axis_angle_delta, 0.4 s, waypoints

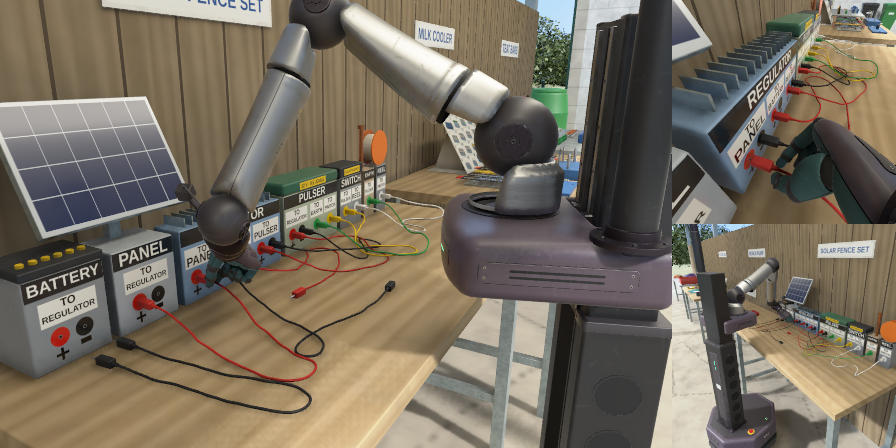R 570 -62 56, 55 -19 -82, -33 -94 0, 0, tips 15 34 125, 16 56 126, 7 43 74, -10 41 66, -21 39 60. Base. Camera 174 799 425, 18 -94 -27, -98 -19 0

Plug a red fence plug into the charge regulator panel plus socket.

position: 0.6 -0.1 0.1; gripper: 0.0; thumb: 0.0 1.0 -0.2; index: 0.1 -0.8 -0.2; middle: 0.0 0.0 0.0; little: 0.0 0.0 -0.1
base: 0.0 0.0 0.0
